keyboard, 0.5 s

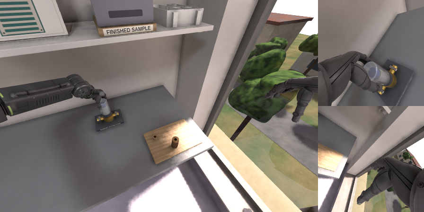R 360 248 259, 0 100 0, -6 0 100, 81, tips 13 -10 103, 18 89 104, 3 90 105, -11 90 102, -24 88 86. L -307 448 486, 0 100 -3, 5 -3 -100, 61, tips 12 -2 105, 20 -76 105, 5 -76 105, -8 -33 54, -18 -33 49. Base. Camera 1412, 0 69 72, 100 0 0

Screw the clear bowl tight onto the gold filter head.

L> q53 x3 thumb 0 -2 0 index 0 3 0 middle 0 4 0 ring -1 0 1
